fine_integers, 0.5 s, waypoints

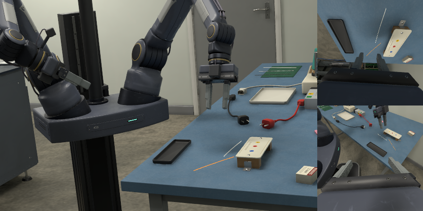R 429 -188 1099, 6 80 -59, 100 -3 6, 110. L 568 182 991, 31 -32 -90, 76 65 3, 40. Camera 1897 -607 1373, -89 40 -23, 43 90 -9
42949,-18843,109899,-16787,-16849,-9133,11000,56801,18217,99069,11432,24510,-2278,3973

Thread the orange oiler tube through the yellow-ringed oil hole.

42936,-18896,109895,-16773,-16853,-9139,11000,65631,10730,93218,18880,24164,-381,3973
